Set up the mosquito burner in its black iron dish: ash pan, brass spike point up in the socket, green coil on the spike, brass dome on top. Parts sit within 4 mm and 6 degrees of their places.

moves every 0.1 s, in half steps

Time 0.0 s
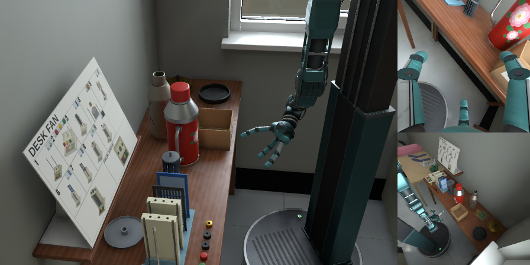C537 R554764568422554468464503593148t500416653i573542653m427542653e592684559

hold
R490496494502502501500t500506500i495497500m505497500
R478492485505504505500t500512500i490494500m510494500
R463482474510506506500t500511500i490494500m510494500
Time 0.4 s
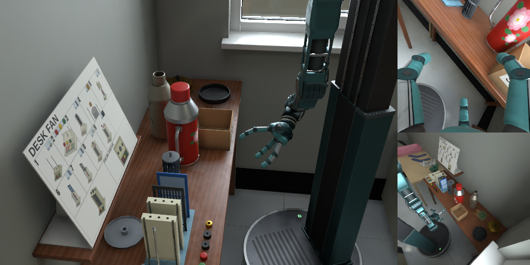C537 R550763566421554471465500594134t500425653i565538653m435538653e592684555

R450468465513510509500t500509500i491495500m509495500
R445448458511512512500t500506500i491495500m509495500
R448430455509514510500t500505500i491495500m509495500
R457414457504512509500t500505500i491495500m509495500
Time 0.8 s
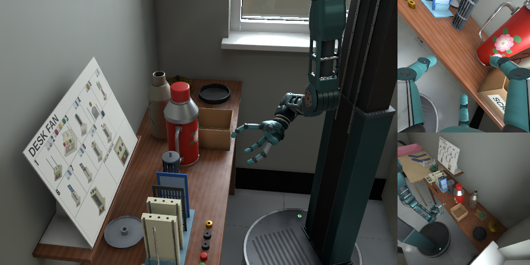C537 R539750557416550482474491596112t500433653i554531653m446531653e596682535

R468406462502512510500t500507500i491495500m509495500
R476402467498510511500t500508500i491495500m509495500
R481400472494508510500t500508500i490494500m510494500
R486400475492508510500t500508500i490494500m510494500
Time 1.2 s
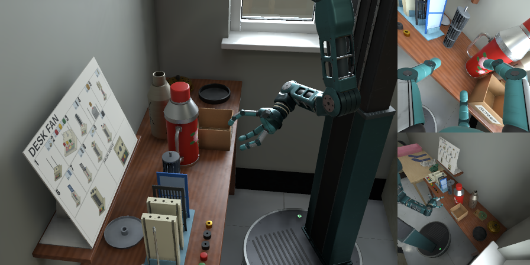C537 R534728550412545486481492598089t500443653i543525653m456525653e606676521

R490400476492508510500t500508500i490494500m510494500
R494398475492508510500t500508500i489494500m511494500
R498398476492508510500t500509500i489494500m511494500
R501400477492508508500t500512500i489494500m511494500
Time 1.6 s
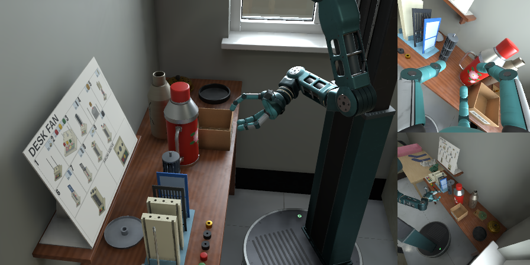C537 R533706545409539489487496599062t500453653i531518653m469518653e614670513

R503408479494508508500t500512500i489493500m511493500
R502424481496506507500t500513499i489493499m511493499
R501442485497504505500t500513499i488493499m512493499
R500464492499502504500t500513500i495497500m505497500
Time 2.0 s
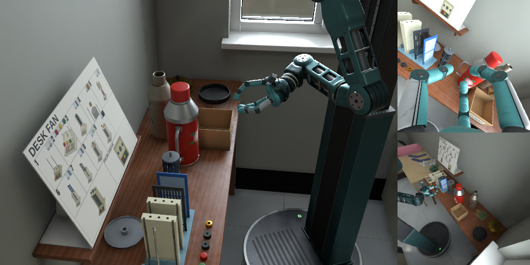C537 R534691541407536492491499600031t500470652i518510652m482510652e620664507

Rt500512500i496497500m504498500
Rt500512500i497498500m503498500
Rt500502499i494496498m506496498
Rt500499500i499500500m501500500
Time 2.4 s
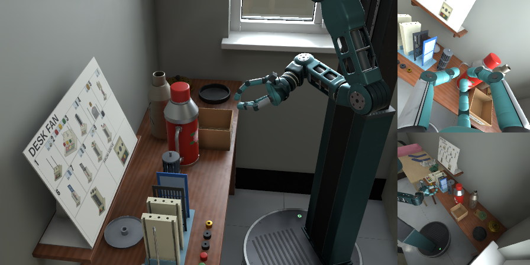C537 R534690541407535492491499600017t500480652i513508652m487508652e620664507

R500500500t500502500i499500500m501500500
Rt500510497i491495495m509495495 B505500499
Rt500518492i481489488m519489488 B516500497
Rt500501501i502501501m498501501 B529500493
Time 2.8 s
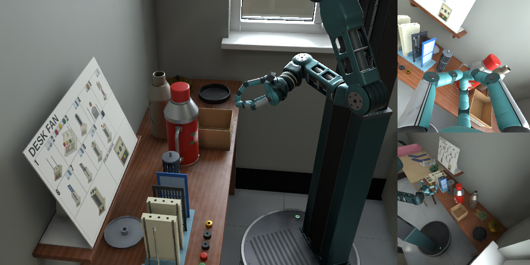C537 R531689540406534493492499600000t500491648i506503648m494504648e617664506

Rt500499501i500500501m500500501 B540500490
Rt500494504i507504504m493504504 B550499488
B557499487
B562499487
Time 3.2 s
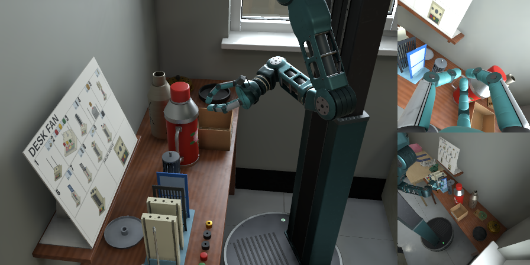C537 R507690537406535496495499600012t500485652i512507652m488507652e595664500

B563499487
B561499486
B557499488
B551499489
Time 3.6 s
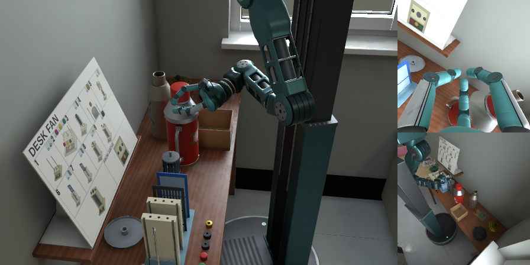C537 R480690535406535500500499600014t500484653i513508652m487508652e567664494

B542500491
R504498501 B531500494
B518500496
hold
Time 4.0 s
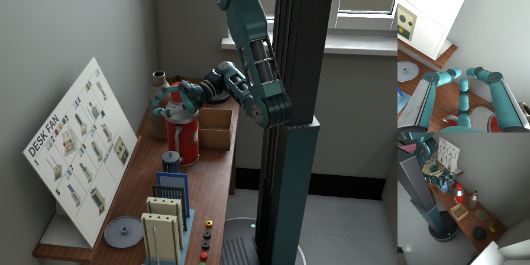C537 R468690534406535502501499600014t500484653i513508652m487508652e552664492

hold
hold
hold
hold
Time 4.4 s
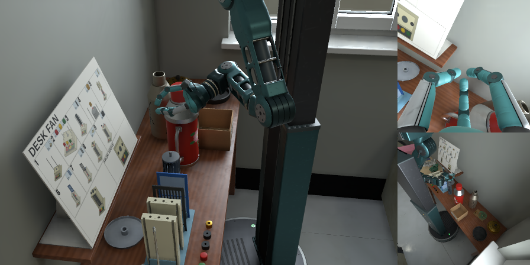C537 R470690534406535502501499600014t500484653i513508652m487508652e552664492

hold
hold
hold
hold
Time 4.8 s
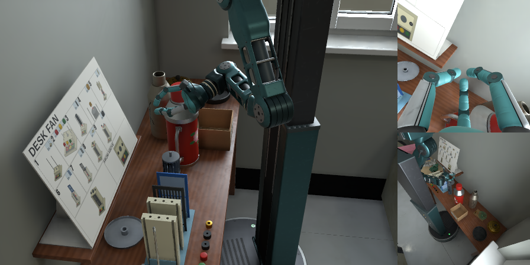C537 R469690534406535502501499600014t500484653i513508652m487508652e552664492

hold
R498502501
R498514501e500512500
R500530500e500530500
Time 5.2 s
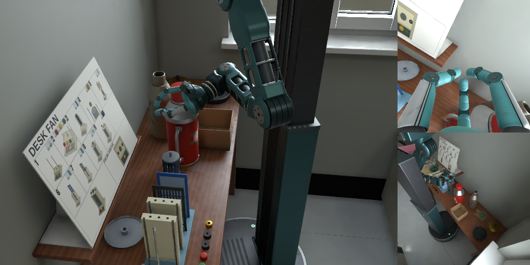C537 R469692534406535502501499600014t500484653i513508652m487508652e552665492

R500542500e500542500
R502548499e500542500
R500548500e500540500
R500542500e500540500
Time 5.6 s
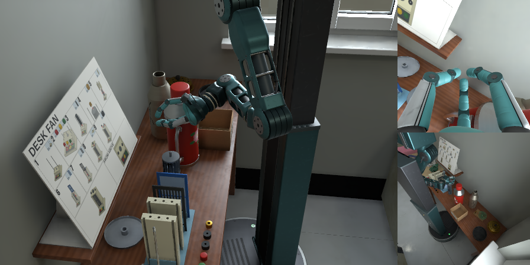C537 R469703534406535502501499600014t500484653i513508652m487508652e552674492

R500534500e502540499
R500520500e502532499
hold
hold
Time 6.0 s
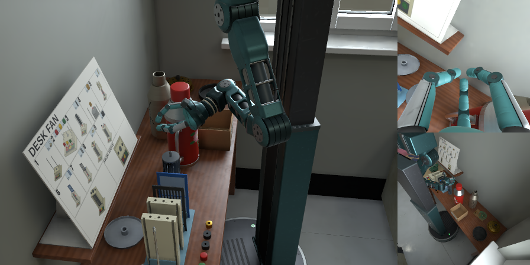C537 R469706534406535502501499600014t500484653i513508652m487508652e552680492

hold
hold
hold
R493490511500496500500
R483478523498492501500
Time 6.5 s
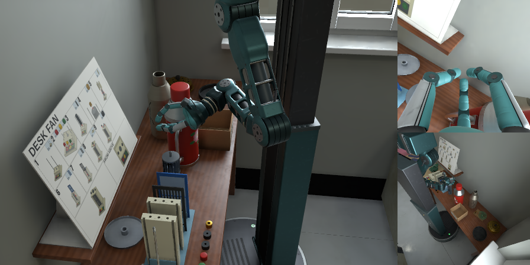C537 R469705535406535501500499600014t500484653i513508652m487508652e552681493

R470464536498488501500
R459454540498482501500
R451458534504480499500
R447472523509480497500
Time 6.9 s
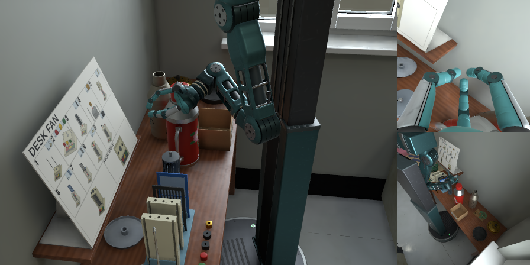C537 R460697542407535489488498599014t500484653i513508652m487508652e547693513

R450492507516482492500
R456510494524486490500
R466524487530488488500
R473534484531488487500
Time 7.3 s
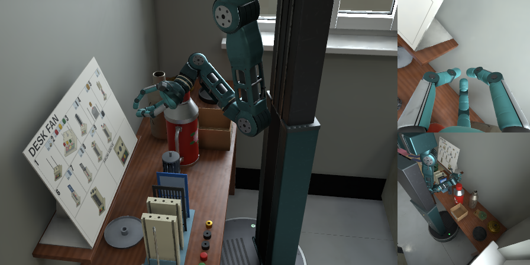C537 R451698542412545485476484596014t500484653i513508652m487508652e543698529

R480540486531486487500
R485544488531486487500
R490550491531488487500
R497554491530486488500
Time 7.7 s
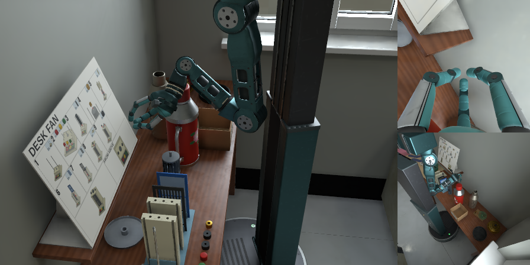C537 R447708539418556489464464586014t500484653i513508652m487508652e542699535

R500554494530484488500
R502554495530484488500
R501554496528484488500
R499552496528484488500
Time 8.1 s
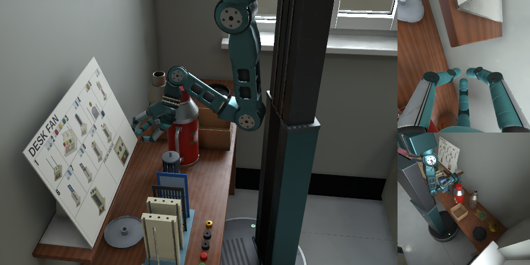C537 R448721538424565493451451572014t500484653i513508652m487508652e541699537

R495550498525484487500
R493550498523482486500
R489552498521480486500
R482556496518480485500
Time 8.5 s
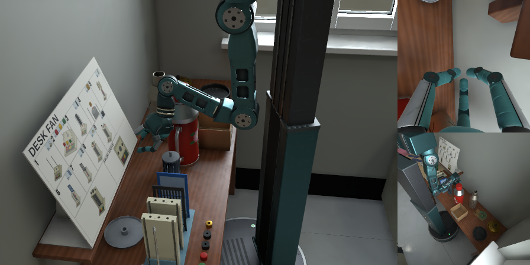C537 R446732537432573495437445554014t500484653i513508652m487508652e536700540

R474564492513482483500
R469572490508482480500
R468576486503484480500
R466576482497486480500
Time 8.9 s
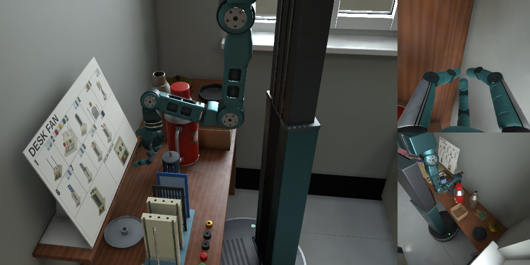C537 R440748535444582492423451541014t500484653i513508652m487508652e524700542

R469572473491490480500
R475566464486492479500
R484552455481496481500
R495538449476498485500
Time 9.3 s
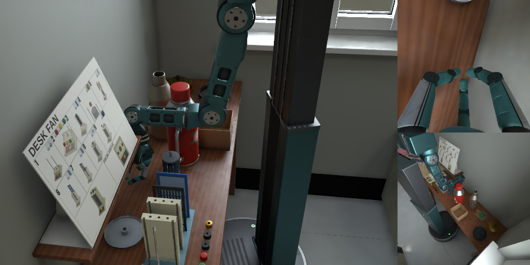C537 R435763527457588481414467540014t500484653i513508652m487508652e510698542

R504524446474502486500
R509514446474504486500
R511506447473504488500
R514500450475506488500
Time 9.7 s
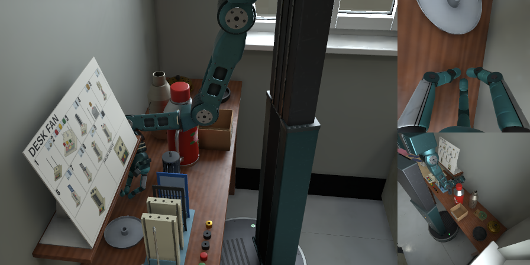C537 R436766515465586464413484547014t500484653i513508652m487508652e505697542

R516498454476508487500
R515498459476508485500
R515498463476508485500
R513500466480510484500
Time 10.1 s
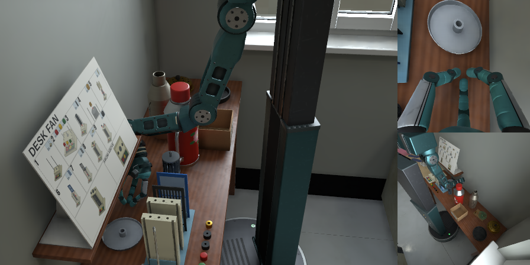C537 R440766505471582451415503553014t500484653i513508652m487508652e503696542

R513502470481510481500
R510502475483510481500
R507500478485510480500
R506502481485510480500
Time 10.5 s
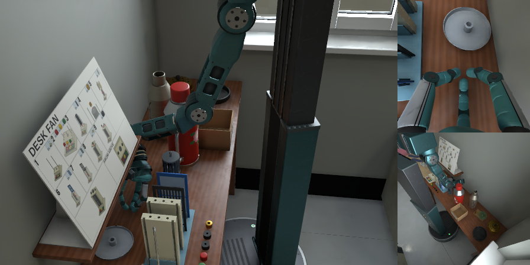C537 R442766499479579442422522558014t500484653i513508652m487508652e500695542

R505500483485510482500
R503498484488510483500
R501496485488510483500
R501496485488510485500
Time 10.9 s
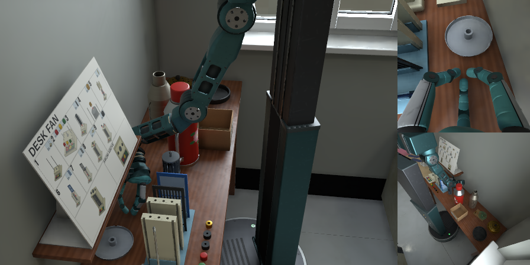C537 R443766495485575436431538561014t500484653i513508652m487508652e495693542

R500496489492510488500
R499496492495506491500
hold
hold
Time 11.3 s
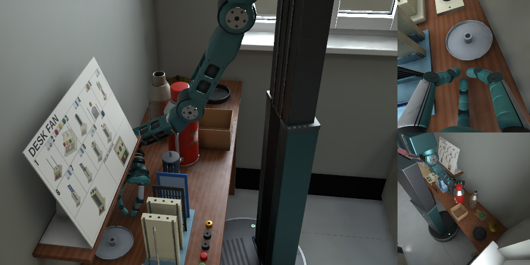C537 R443765493487573433436545562014t500484653i513508652m487508652e493693542

hold
R499500496497506499500
R495500491494510496500
R490500484492514494500
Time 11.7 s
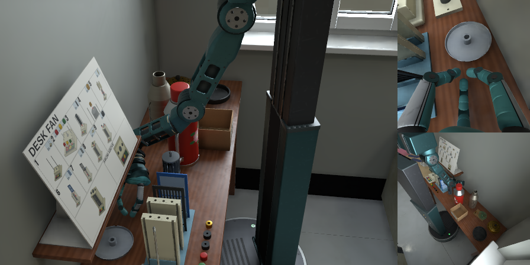C537 R443765492485572432439548564014t500484653i513508652m487508652e494693542

R485500480491518493500
R484500478490520491500
R484500478490522491500
R485500476490522491500
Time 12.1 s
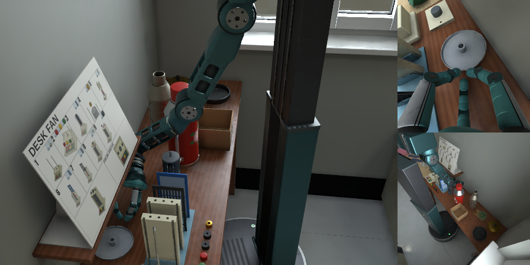C537 R439765487480568430453556568014t500484653i513508652m487508652e492692541

R485500476490520489500
R483500476492520490500
R481502477494520489500
R484504478499516490500
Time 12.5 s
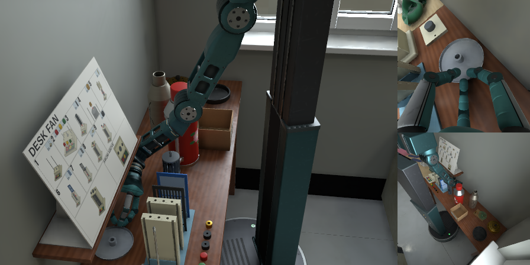C537 R435765482474566429469563571014t500484653i513508652m487508652e491691539

R485504482501514491500
R488504485501514491500
R490506489502512493500
R490506491502508495500
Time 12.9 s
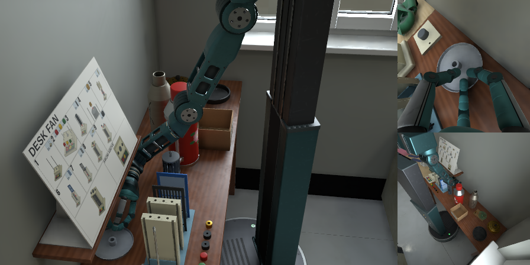C537 R432766479472569433480564574014t500484653i513508652m487508652e491692536

R491506493502508495500
R493508492502508495500
R494510494503506497500
R496510495504504499500m497502502
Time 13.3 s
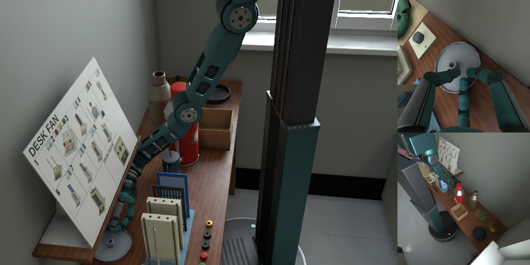C537 R431767477471571436486563576012t500484653i513508652m490506651e491691535

R497508497504504499500
Rm494504503
Rm493504503
Rm492505503
hold
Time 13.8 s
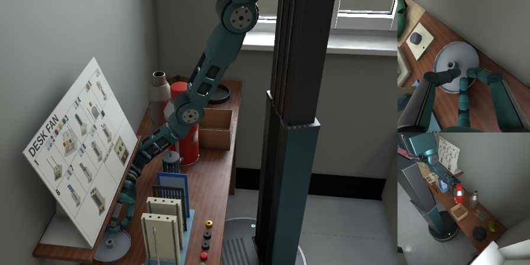C537 R430768477471572437489562577012t500484653i513508652m490506651e492692535

Rm491505504
R501502497499500503500m490506504
R502498499497500503500
R504500501m491505503
R506502504497500499500m492505503
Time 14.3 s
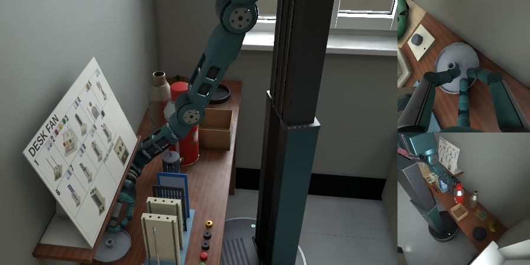C537 R430767477470571436488563577015t500484653i513508652m487508652e493692535

R509504507499498496500
R512504511499496496500
R517504517500494494500
R520504527500492494500
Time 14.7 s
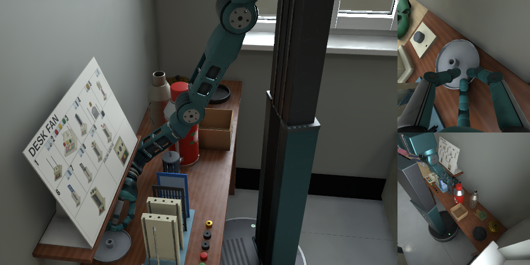C537 R432767479474572435488564576015t500484653i513508652m486508652e493692537

R523504530501486496500
R521504531503484497500
R518504528504484501500
R515504524506482504500
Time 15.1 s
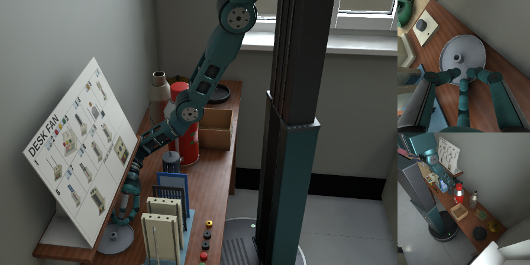C537 R436767485482573434482564575015t500484653i513508652m486508652e493692539

R512504521506484504500
R510504518506488504500
R507504514506490504500
R506504511
